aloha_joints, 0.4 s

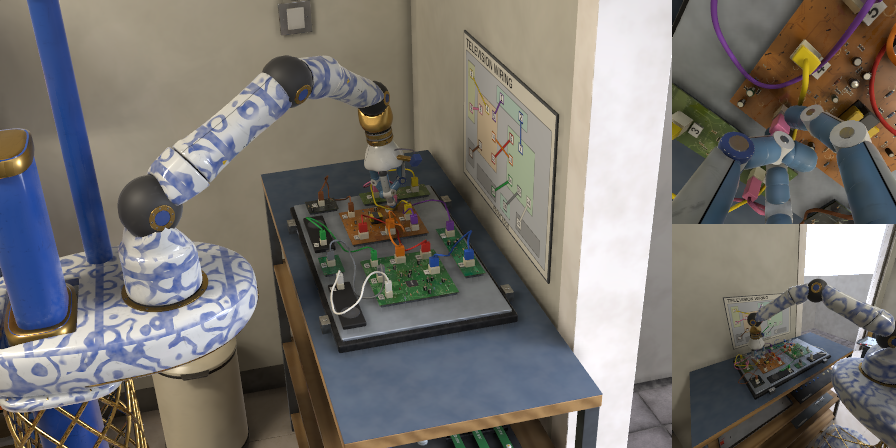R joints -21 58 24 68 -31 54 -137, 577 327 61, 13 -1 -99, -98 -16 -13, 10, tips 0 18 121, 12 2 148, -8 -4 145. Torso joints 590. Base. Camera 122 -1496 1053, 15 86 -49, 98 -21 -6
[-0.368, 1.015, 0.426, 1.188, -0.550, 0.949, -2.397, 0.07, 0.000, 0.018, 0.121, 0.012, 0.002, 0.148, -0.008, -0.004, 0.145, 0.590, 0.000, 0.000, 0.000]

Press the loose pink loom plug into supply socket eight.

[-0.387, 1.049, 0.419, 1.147, -0.565, 0.984, -2.424, 0.00, 0.000, 0.017, 0.117, 0.000, 0.001, 0.143, 0.001, 0.000, 0.142, 0.589, 0.000, 0.000, 0.000]
